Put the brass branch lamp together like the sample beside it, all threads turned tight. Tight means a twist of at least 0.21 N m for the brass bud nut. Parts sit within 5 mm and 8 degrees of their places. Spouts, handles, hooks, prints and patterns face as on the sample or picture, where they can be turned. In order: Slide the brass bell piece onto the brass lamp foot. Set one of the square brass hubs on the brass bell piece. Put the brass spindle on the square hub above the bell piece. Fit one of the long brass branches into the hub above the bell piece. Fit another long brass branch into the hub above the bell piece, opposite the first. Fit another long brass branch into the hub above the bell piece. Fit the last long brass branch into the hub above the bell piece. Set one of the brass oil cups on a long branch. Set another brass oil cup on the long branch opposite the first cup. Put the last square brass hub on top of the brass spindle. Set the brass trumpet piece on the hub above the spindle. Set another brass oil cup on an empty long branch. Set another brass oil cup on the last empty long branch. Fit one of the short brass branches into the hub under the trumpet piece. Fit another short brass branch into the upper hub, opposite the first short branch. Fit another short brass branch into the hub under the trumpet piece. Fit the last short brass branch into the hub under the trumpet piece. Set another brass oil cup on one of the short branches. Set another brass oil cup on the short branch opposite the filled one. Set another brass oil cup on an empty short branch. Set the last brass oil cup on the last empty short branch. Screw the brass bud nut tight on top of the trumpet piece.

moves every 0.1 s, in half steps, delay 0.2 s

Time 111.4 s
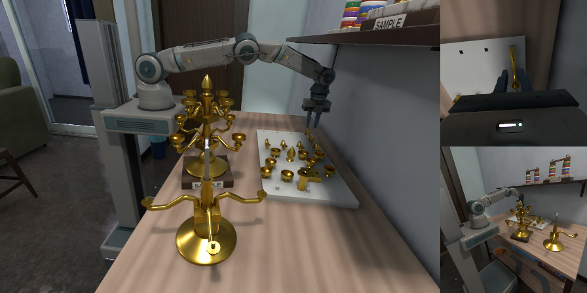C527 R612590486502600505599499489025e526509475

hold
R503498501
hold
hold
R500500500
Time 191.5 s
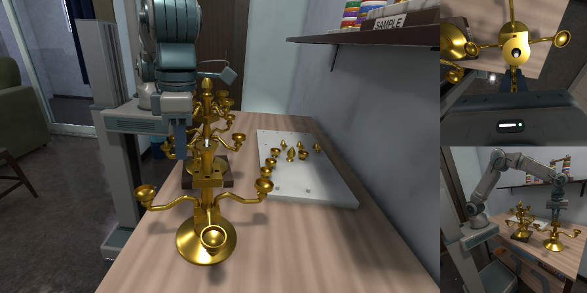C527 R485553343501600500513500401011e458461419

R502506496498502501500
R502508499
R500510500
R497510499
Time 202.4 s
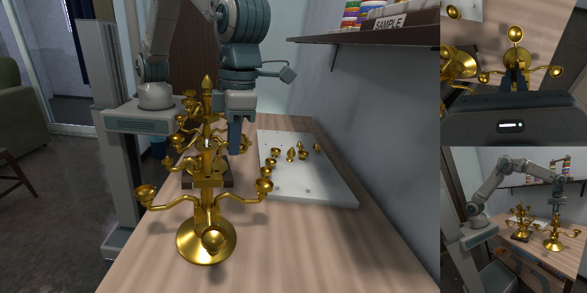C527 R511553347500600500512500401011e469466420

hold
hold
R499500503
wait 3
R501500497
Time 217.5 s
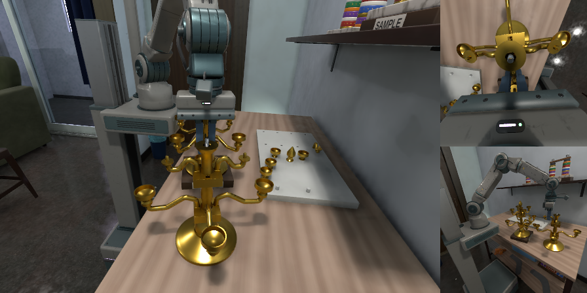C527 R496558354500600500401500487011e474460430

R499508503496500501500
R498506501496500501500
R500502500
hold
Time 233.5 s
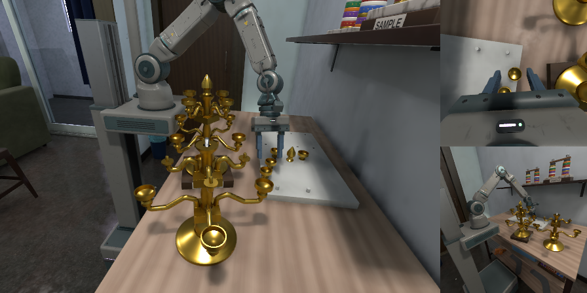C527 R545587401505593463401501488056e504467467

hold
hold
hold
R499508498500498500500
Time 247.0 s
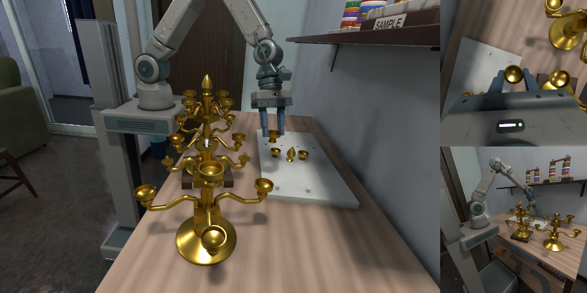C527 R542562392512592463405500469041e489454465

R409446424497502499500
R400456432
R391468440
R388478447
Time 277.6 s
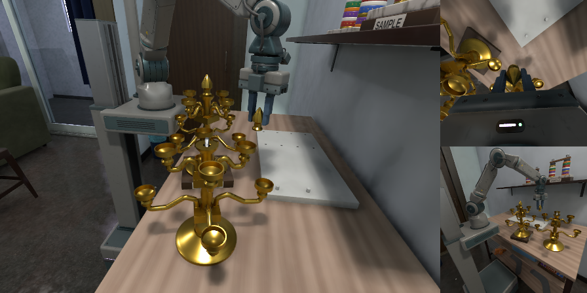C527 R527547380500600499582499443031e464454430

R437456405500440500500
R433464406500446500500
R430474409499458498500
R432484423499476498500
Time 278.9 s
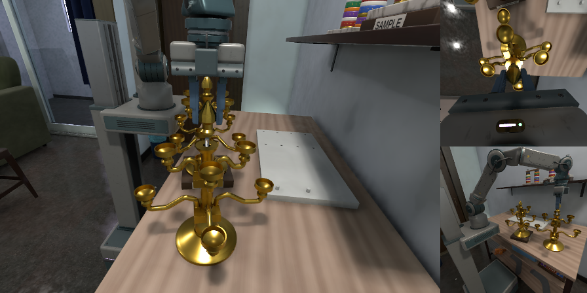C527 R498535342500600499600500499031e448463414

R500504500
R500508500
R500510500
R500510500
R498510501
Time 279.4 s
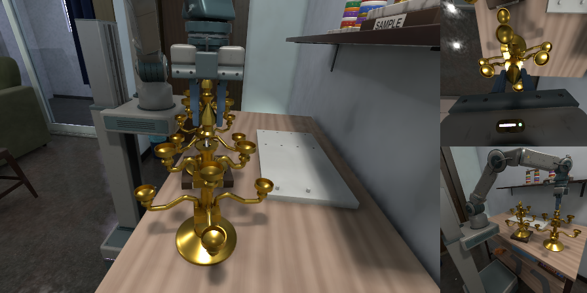C527 R498536342500600499600500499031e448463414

R498510501
R500510500
R501510502
R501510502
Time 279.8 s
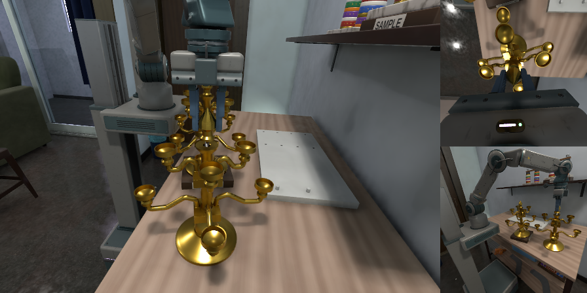C527 R498539342500600499600500499031e447463413

R501508502
hold
hold
R503502501502526499500
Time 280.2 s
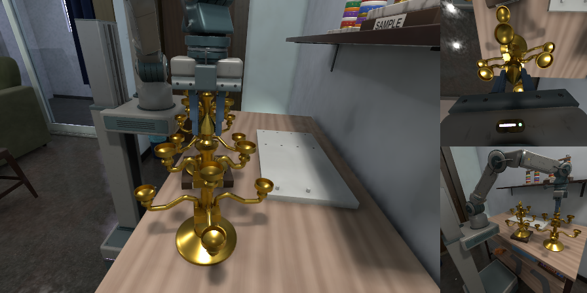C527 R498540342500600499600500499031e447464413

R503502501502556499500
R502502499500584500500
R502502499500602500500
R502502499500610500500
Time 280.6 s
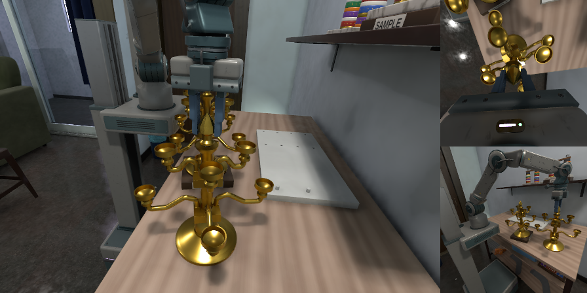C527 R498540342500600499596499473031e449464413

R502502499500612500500
R500502500500612500500
R500502500500612500500
R500502500500612500500
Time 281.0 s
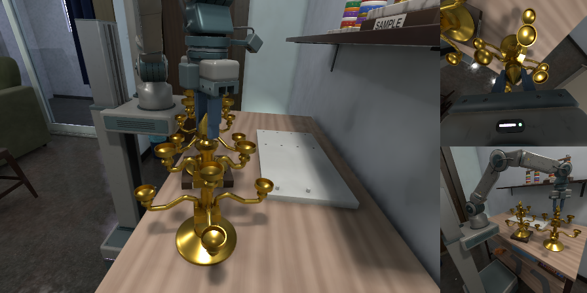C527 R498541342500600500547499412031e453462416

R500502500500610500500
R500502500503610501500
R500502500503612501500
R498502501500612500500
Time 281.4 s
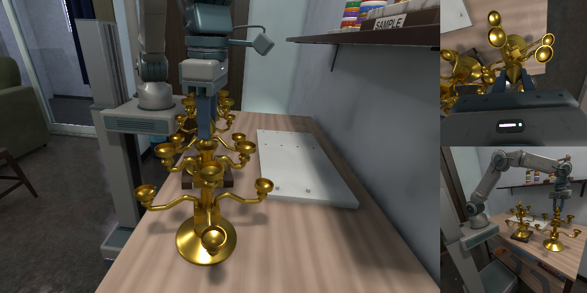C527 R498541342501600500468500405031e458462418

R498502501500610500500
R498502501502610499500
R498502501503612501500e515504504
R499502503503612501500
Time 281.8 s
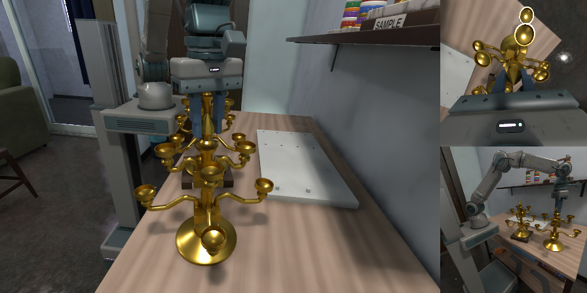C527 R498541342501600500409501458031e463462421

R499502503502612499500
R499502503500610500500
R499502503500610500500
R499502503500612500500
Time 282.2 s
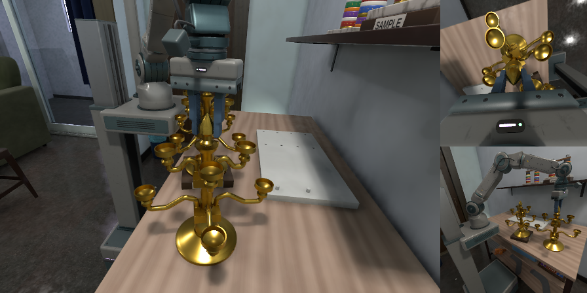C527 R498541342501600500408501538031e467462422

R499502503501612502500
R499502503503610501500
R501502504502610499500
R502502503500612500500
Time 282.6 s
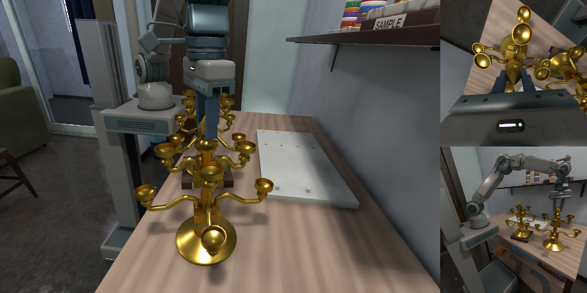C527 R498541342501600500464501593031e472463424

R502502503503608501500
R502502503503592501500
R502502503503572501500
R501502502502542499500
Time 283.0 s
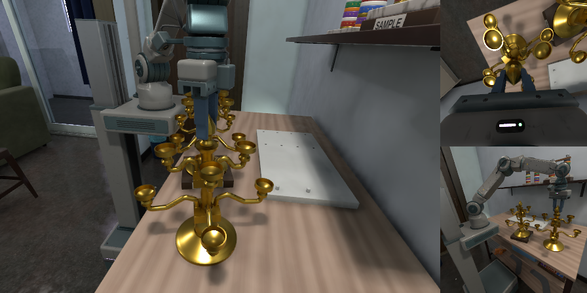C527 R498541342501600499541500591031e477465426

hold
hold
R500498500500500500500
hold
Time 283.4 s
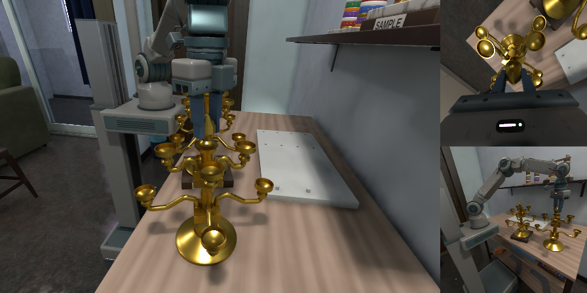C527 R498541342501600499564500577031e480466427

hold
hold
R500500500500500500510
R500500500500500500509
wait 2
R500500500500498500500
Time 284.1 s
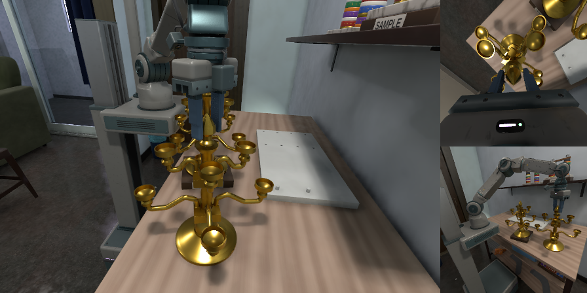C527 R498541342501600499564500577041e480466427

R501500502500476500500
R502502503502450499500
R499502503500422500500
R498500501500402500500
R498500501500392500500
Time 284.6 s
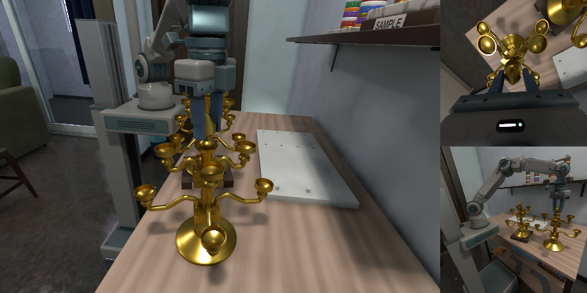C527 R498541343501600500549499587040e479465427

R498500501500390500500
R500500500500388500500
R500500500500388500500
R497500499500388500500
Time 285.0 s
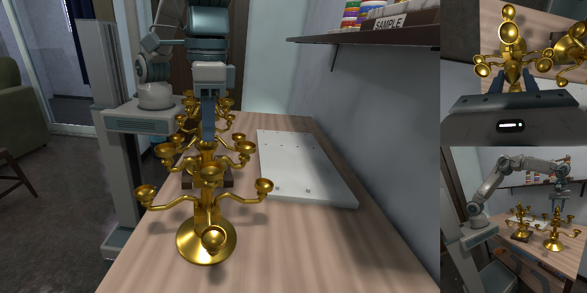C527 R498542343501600500476500597040e474463425

R497500499499390498500
R499500498499390498500
R500498500500388500500
R500498500500388500500
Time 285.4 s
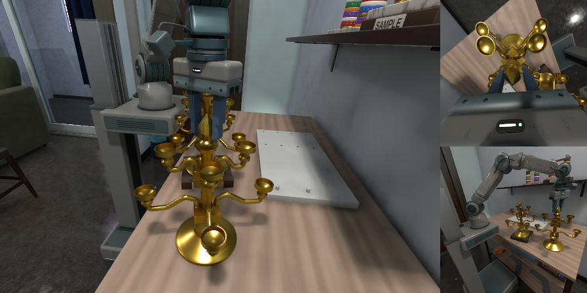C527 R497541343501600500412501548040e469462423

R500500500500390500500
R499500498500390500500
R501500497500388500500
R502500499500388500500
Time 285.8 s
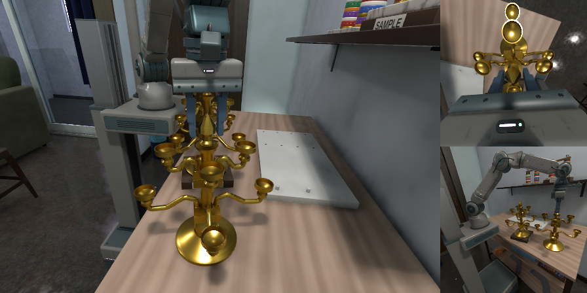C527 R497541343501600500405501469040e464462421

R500500500500390500500
R500500500500390500500
R502500499499388498500
R503500501499388498500
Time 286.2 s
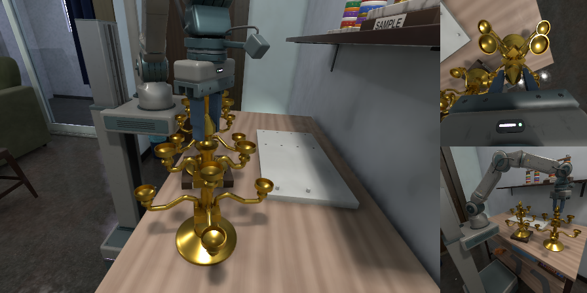C527 R498541342500600500458500409040e460462419

R501500502500390500500
R500500500500390500500
R502500499500388500500e471506486
R501500502499388498500
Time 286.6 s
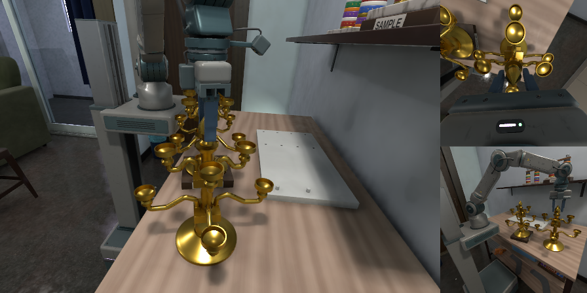C527 R498541342501600500537500407040e456462417

R501500502499390498500
R501500502500404500500
R503500501500424500500
R500500500500454500500
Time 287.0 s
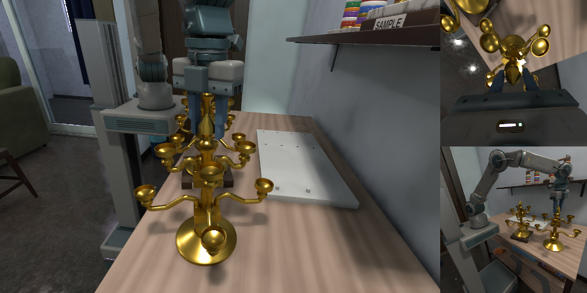C527 R498541342501600500593499464040e450463414

R498500501500482500500
hold
R500500500500500500460
hold
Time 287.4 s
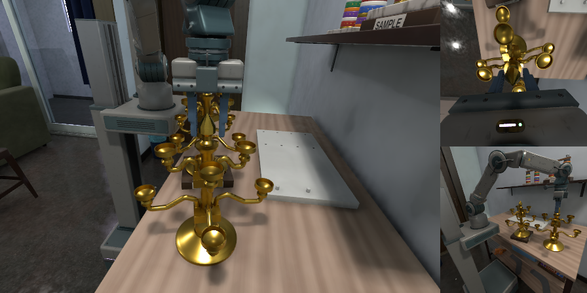C527 R498541342501600500600499501040e448464413

hold
hold
R503500501499502498500
R503500501500522500500
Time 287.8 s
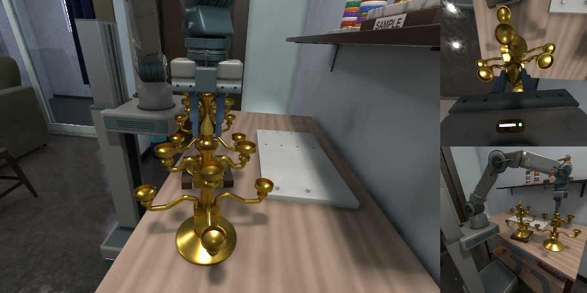C527 R498541342501600500600499501031e448464413

R502500499500550500500
R502500499500578500500
R502500499500600500500
R502500499500610500500
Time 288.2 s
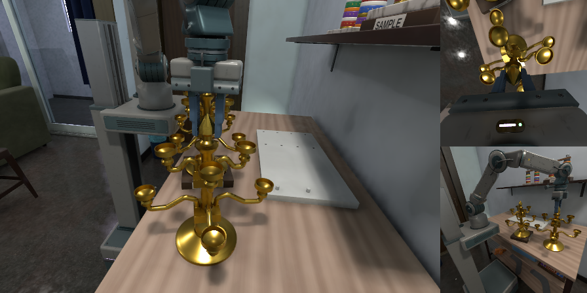C527 R498541342501600500597499477031e449464413

R502500499500612500500
R502500499500610500500
R499500498500610500500
R499500498500612500500
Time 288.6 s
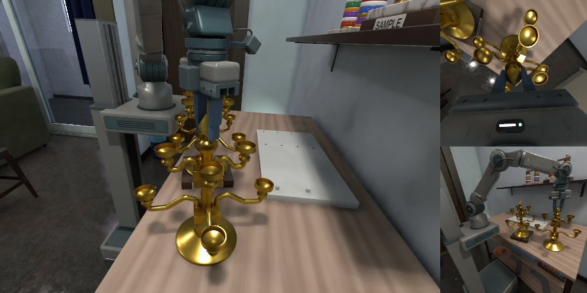C527 R498541342501600500551499414031e454463416

R499500498501612502500
R498500501503612501500
R498500501502612499500
R498500501500612500500
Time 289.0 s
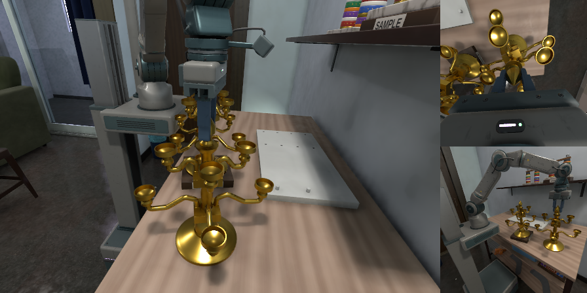C527 R498541342501600500473500404031e459462418

R498500501503610501500
R499500503503610501500
R499500503502612499500
R499500503500612500500e514500507
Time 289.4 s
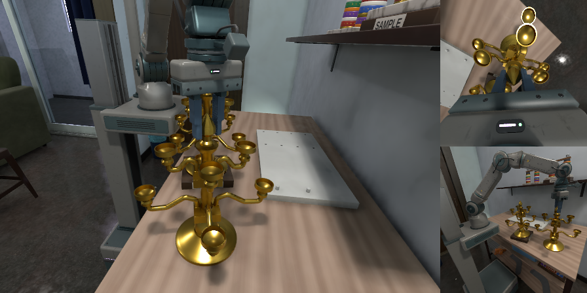C527 R498541342501600500411501454031e463462420

R499500503500612500500
R501500504502610499500
R501500504503610501500
R501500504503612501500
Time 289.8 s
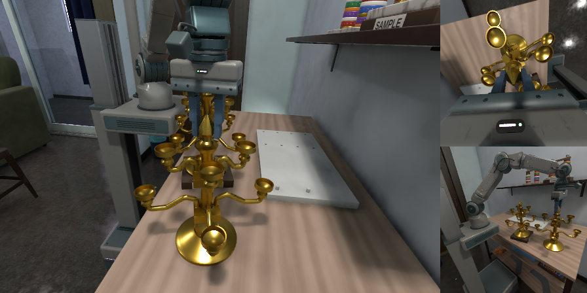C527 R498542342501600500406501534031e467462422

R501500504500612500500
R501500504501610502500
R501500504503610501500
R502500503502612499500
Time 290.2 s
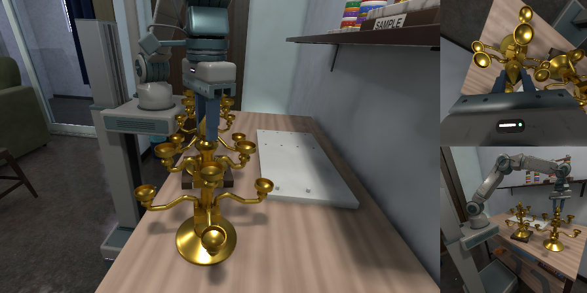C527 R498542342502600500460501592031e472463425

R502500503503610501500
R502500503503596501500
R504500502502578499500
R504498502502548499500
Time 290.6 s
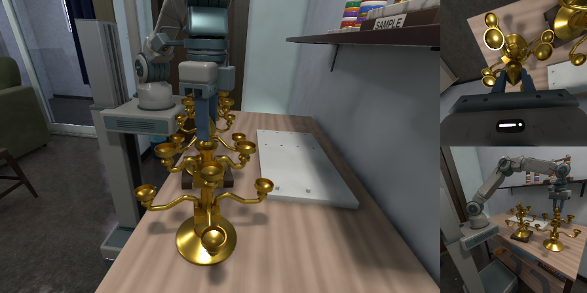C527 R498542342501600500538500592031e478465426

hold
hold
R504498502500500500510
R504498502500500500509
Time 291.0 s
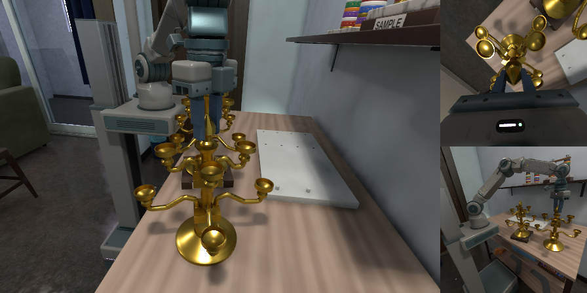C527 R498542342501600499563500577031e480466427

R502500503502498499500
hold
R499500498500498500500
R500500500500478500500
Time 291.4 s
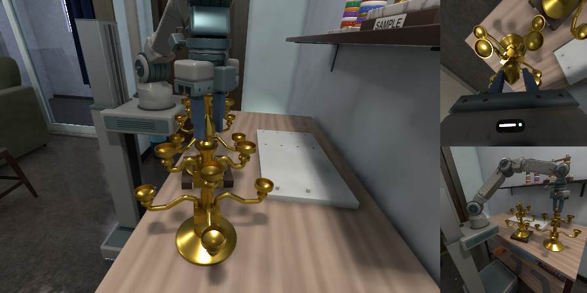C527 R498542343502600500563499577040e480466427

R498500501500450500500
R497500499500422500500
R497500499500402500500
R500498500500392500500
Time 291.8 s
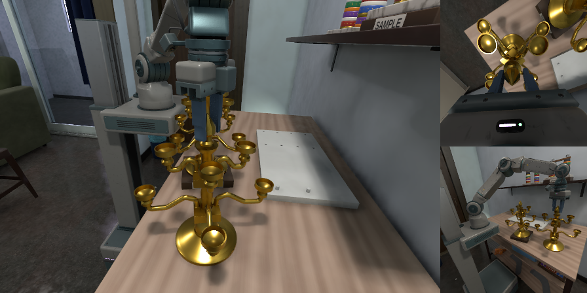C527 R498542343501600500542499591040e479465427

R500498500500388500500
R500500500499388498500
R498500501499390498500
R498500501500390500500
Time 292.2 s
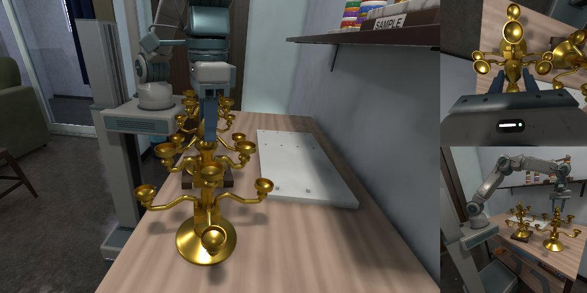C527 R498542343501600500465500594040e474464425

R500500500500388500500
R500500500500388500500
R499500498500390500500
R499500498499390498500
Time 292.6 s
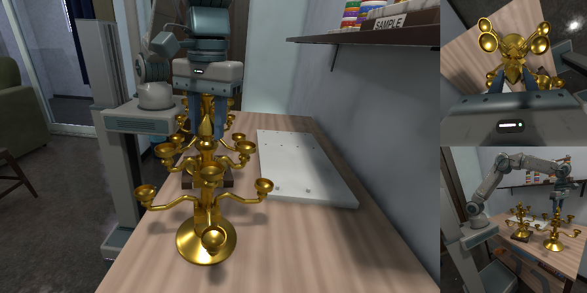C527 R498542343501600501408501539040e469462423

R499500498499388498500
R500498500500388500500
R500498500500390500500
R502500499500390500500
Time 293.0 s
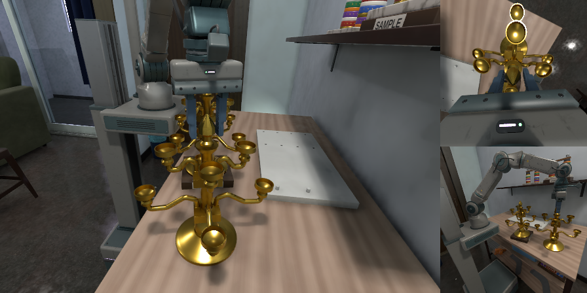C527 R497542342501600500409501459040e465462421

R500500500500388500500
R500500500500388500500
R500500500499390498500e472502487
R502500499499390498500
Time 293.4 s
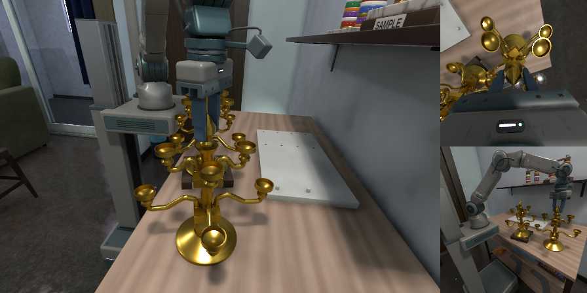C527 R498541342500600500467501405040e460462419

R500500500500388500500
R503500501500388500500
R501502502499390498500
R500500500499390498500
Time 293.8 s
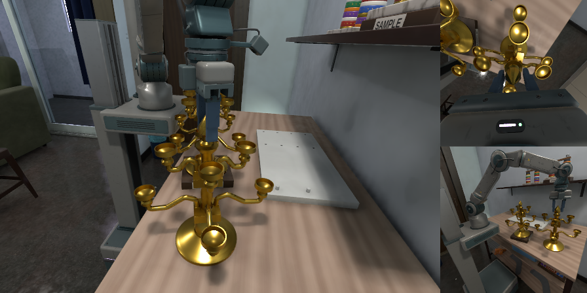C527 R498541342500600500547500412040e455463416

R501500502500390500500
R503500501500404500500
R500500500499422498500
R498498501499452498500
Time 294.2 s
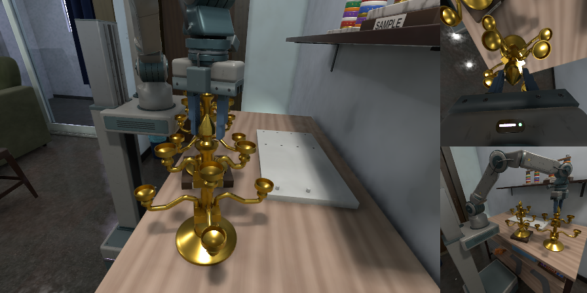C527 R498541342501600500596499472040e451464414

hold
hold
R502500499500500500460
R500500500
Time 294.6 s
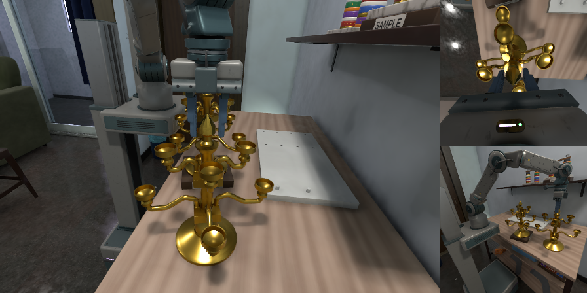C527 R498541342501600500600499501040e448464413

hold
hold
R503500501500502500500
R503500501500522500500
R503500501500550500500
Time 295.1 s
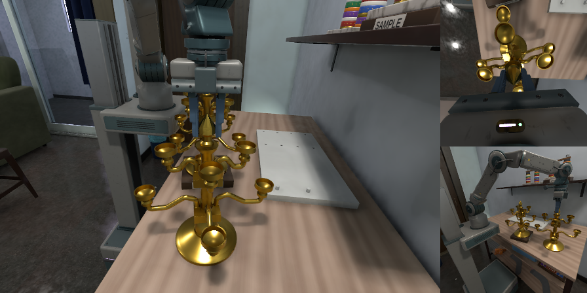C527 R498541342501600500600499501031e448464413

R502500499500578500500
R502500499500600500500
R502500499501610502500
R502500499501612502500
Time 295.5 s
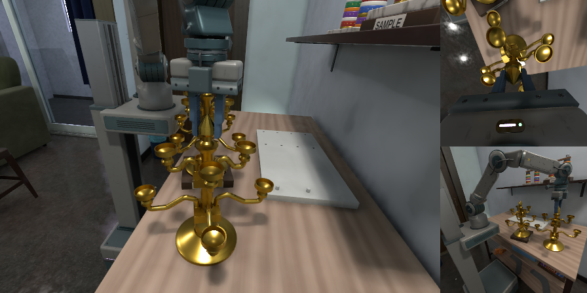C527 R498541342501600500595499468031e450463414

R502500499501612502500e517498508
R500500500501612502500
R500500500501612502500
R500500500501614502500
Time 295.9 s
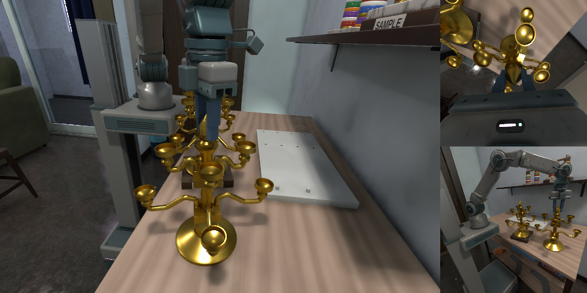C527 R498541342501600500543499410031e455462416

R500500500503612501500
R500500500502612499500
R498500501502612499500
R498500501501610502500
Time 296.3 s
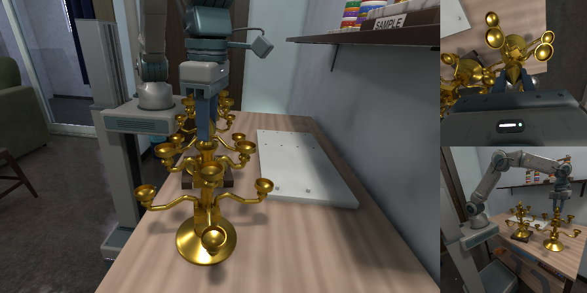C527 R498541342501600500463500407031e459462419

R498500501503610501500
R499500503502612499500
R499500503500612500500
R499500503500612500500
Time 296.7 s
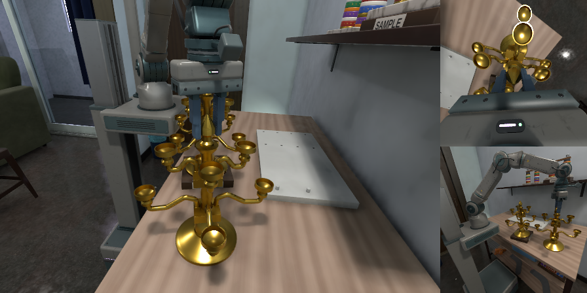C527 R498542342501600500407501463031e464462421

R499500503501612502500
R501500504501610502500
R501500504501610502500
R501500504501612502500
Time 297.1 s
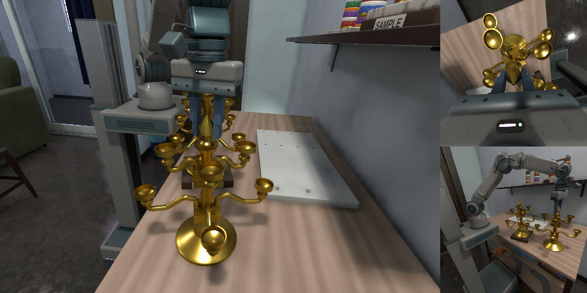C527 R498542342501600500410501543031e469462423

R501500504503612501500
R501500504503610501500
R502500503501610502500
R502500503501610502500e519508507
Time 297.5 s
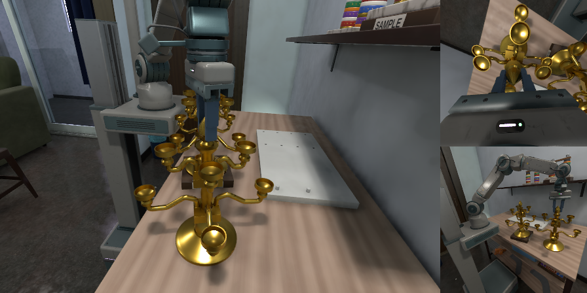C527 R498542342502600500470501595031e474464425

R502500503503596501500
R502500503502578499500
R502500503502548499500
hold
